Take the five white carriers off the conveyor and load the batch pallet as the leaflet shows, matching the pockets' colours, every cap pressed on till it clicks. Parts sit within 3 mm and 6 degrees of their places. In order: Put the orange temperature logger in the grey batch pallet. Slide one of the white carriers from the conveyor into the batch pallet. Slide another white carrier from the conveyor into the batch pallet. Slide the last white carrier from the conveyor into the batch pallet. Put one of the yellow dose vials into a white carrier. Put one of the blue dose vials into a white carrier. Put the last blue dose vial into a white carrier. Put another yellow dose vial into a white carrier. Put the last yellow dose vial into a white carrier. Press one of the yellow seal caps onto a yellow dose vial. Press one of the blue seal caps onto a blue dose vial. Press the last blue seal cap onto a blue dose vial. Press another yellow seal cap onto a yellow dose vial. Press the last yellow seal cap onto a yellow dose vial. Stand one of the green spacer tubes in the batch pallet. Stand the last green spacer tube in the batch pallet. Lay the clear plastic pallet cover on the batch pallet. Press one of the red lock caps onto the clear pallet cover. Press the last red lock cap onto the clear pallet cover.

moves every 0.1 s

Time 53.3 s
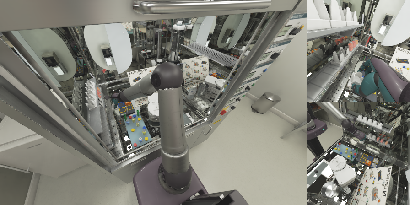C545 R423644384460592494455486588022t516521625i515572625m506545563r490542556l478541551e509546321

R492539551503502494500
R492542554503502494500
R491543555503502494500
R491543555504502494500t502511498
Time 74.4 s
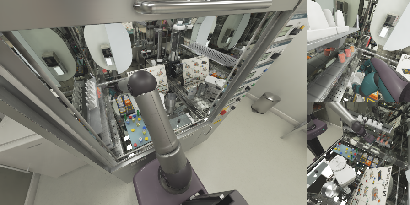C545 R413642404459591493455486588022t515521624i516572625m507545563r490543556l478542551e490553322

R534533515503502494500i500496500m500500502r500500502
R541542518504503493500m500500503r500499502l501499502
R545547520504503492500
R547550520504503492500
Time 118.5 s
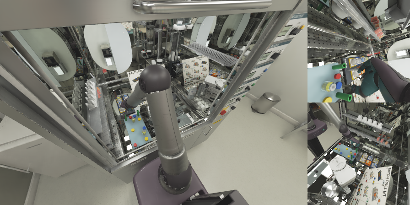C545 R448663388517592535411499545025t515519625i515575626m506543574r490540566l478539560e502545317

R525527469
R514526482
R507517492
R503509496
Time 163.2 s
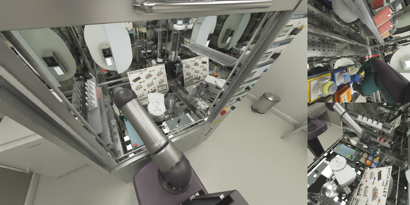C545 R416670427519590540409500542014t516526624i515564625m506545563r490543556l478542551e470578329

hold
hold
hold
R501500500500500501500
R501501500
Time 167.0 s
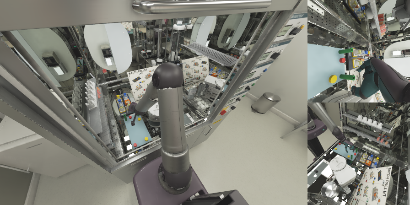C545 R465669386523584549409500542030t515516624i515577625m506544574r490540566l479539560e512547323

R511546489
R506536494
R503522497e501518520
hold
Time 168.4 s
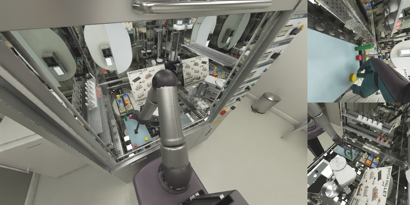C545 R467688383523584549409500542023t515521624i515573625m506544574r490540566l479539560e511561337

R501509499i500496500
R501504499t500503500i500496500
Ri500496500
Rt500503500i500496500
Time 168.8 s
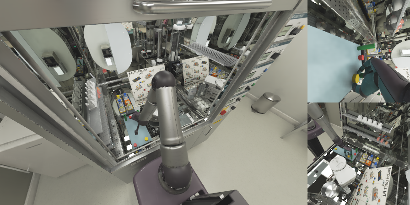C545 R466691383523584549409500542018t515523624i515569625m506544574r490540566l479539560e510563339

Rt500503500i500496500
Ri500496500
Rt500499500i499500500
R501498499t501506499i501493498m500500499r500500499l500500499
R501492499t501514497i502486496m500500497r500500497l500500497
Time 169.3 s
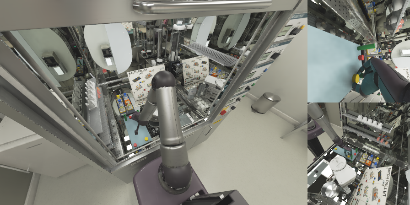C545 R466691384523584549409500542014t515525624i515565625m507544574r490540566l479539560e510563339

R501483500t501520495i503482494l501500497
R500466501m500500497r500500497
R496452503500499500500t502520494i503482494m500500497r500500497l501501497
R485444510500498500500m500500497
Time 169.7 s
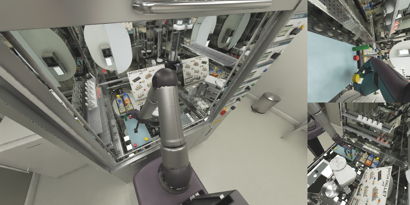C545 R466684384523584549409500542012t515527624i516564625m507544571r490540563l479539557e511556333

R472445517500496500500m500500497r500500497l500500498
R458454526500495500500t502519495m500500497r500500497l500500498
R449465532500494500500
R442474535500493500500m500500497r500501497l500501498
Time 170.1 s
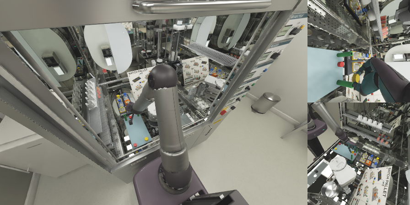C545 R455668391521584550407500538012t515527624i516564625m507544567r490540559l479540553e506549324

R440479536500493501500
R439483536500493501500
R441489535500493501500m500501498r499501499l500501499
R446501532501493500500
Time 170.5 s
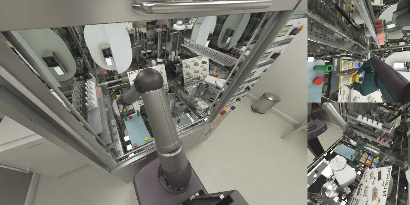C545 R436662403517584551405500531012t515527624i516564625m507544564r490541557l479541552e494553324

R455514527501494500500
R470521518t503519494r500502499l500501499
R484522510
R495516503
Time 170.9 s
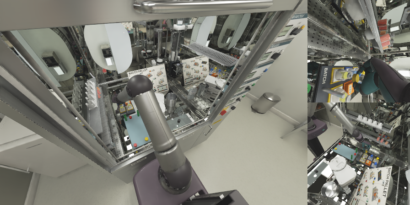C545 R425666410515584552403501526012t515527624i516564625m507545563r490543556l478542551e486562329

hold
hold
hold
hold
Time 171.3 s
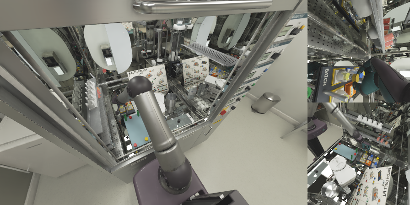C545 R424670410514584553403500526012t516528624i516564625m507545563r490543556l478542551e486563330

hold
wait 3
R500500500500500501500
R499501501
R500503501
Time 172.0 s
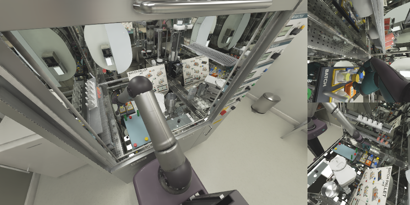C545 R423670410514584553403500526012t516528624i516564625m507545563r490543556l478542551e486564331

R500504500501500501500
R501506500
R501507499
R501509500
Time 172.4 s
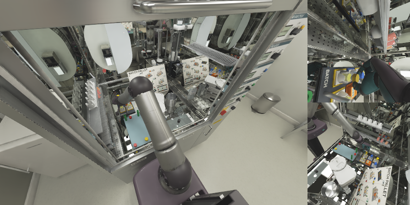C545 R423672410513584553403499526012t516528624i516564625m507545563r490543556l478542551e487565332

R501510499
R501509500
R501508500
hold
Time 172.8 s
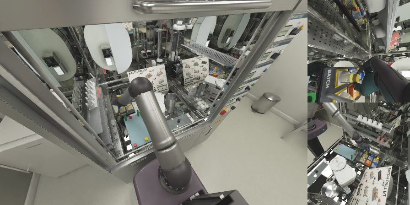C545 R423674411513583554403499526012t515528624i516564625m507545563r490543556l478542551e486567334

hold
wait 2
R502502499t502509498i501490498
R502500499t501500500i500499500
Rt500498500i500502500
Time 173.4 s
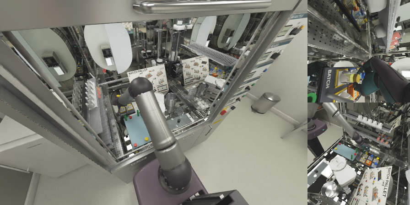C545 R423675411513583554403499526014t514526624i516565626m507545563r490543556l478542551e486567334

R502499499t500496500i500504500
R502492499t500490500i500511500m500499503r500499502l500499501
R502483497t501490500i500512500m500499507r500496504l501497503
R508469491498499500500t501493500i500508500m500498507r500499505l500499504
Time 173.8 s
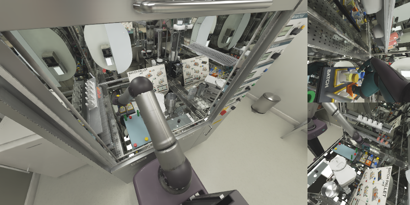C545 R423673410513584553403499526026t514518624i516575626m507544566r490542558l478541552e487566333

R515461483497499501500t501498500m500500506r500499503l500499503
R528467470495498501500i499500500m499500505r500501504l501499506
R538479459493497501500
R545495451492497501500r500501503
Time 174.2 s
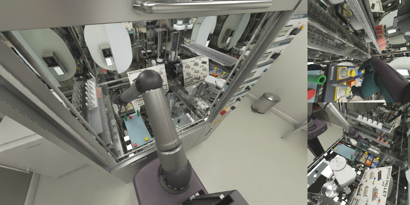C545 R430663403511586550403499524029t515516624i515577625m506543573r490541563l479539558e496556328

R547506448491496501500m500500501r500500502
R547512447491496501500
R547515446491496501500r500499501
R547515446491496501500r500499501e561499504
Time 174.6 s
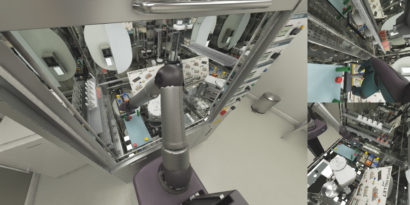C545 R446667384508591541402500520029t515516624i515578625m506543574r490541565l479539559e514551328

R548515446491496501500e562502503
R548515446491496502500e561505501
R548516446491496502500r500500501e559506498
R547516446491496502500e558509496
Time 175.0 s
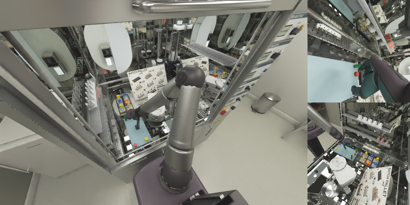C545 R459671369506594534401500516029t515516624i515578625m506543574r490540566l479539559e533552328

R547516446491496501500e557511494
R547515446491496501500
R546515446491496501500
R545515448492497501500
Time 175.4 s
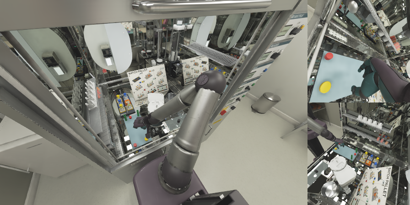C545 R475677350503597524401500511029t515516624i515578625m506543574r490540566l479539559e551555326

R541515452492497501500
R532513463494498501500
R522511474495498501500
R512507485
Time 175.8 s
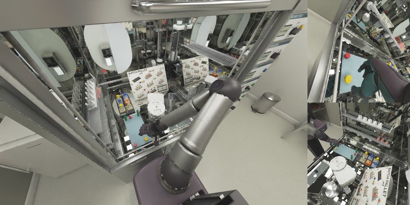C545 R485682339501598518400500509029t515516624i515578625m506543574r490540566l479539559e564560322

hold
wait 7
R500500499
hold
hold
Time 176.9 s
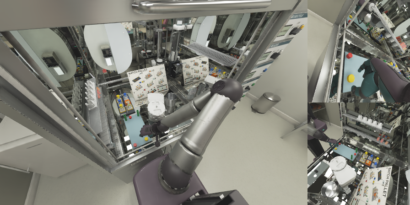C545 R486682338501599517400500509029t515516624i515578625m506543574r490540566l479539559e566561322

R498509498501500500500t500505500i500495500
R497517498
R497521498i500494500
R498520499t500503500i500494500
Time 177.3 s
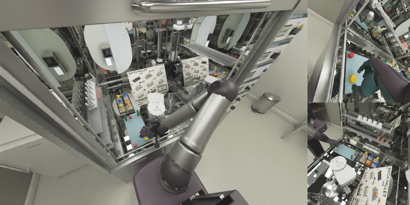C545 R485685338501598517400500509023t515520624i515574626m506543574r490540566l479539559e565565326

R499515499t500503500i500494500
R500509499i500494500
Rt500503501i500494500
Rt500503501i500494500
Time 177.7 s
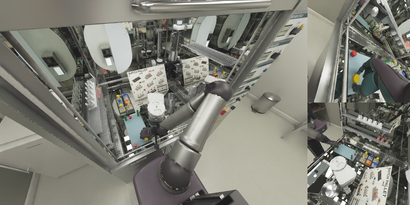C545 R485690337501598518400500509016t515523624i515566626m506543574r490540566l479539559e565569330

Rt500504500i501494500
R500500499t500502499i500497499
Rt500509498i501491497m500500499r500500499l500500499
Rt501517495i502484494m500500497r500500497l500500498
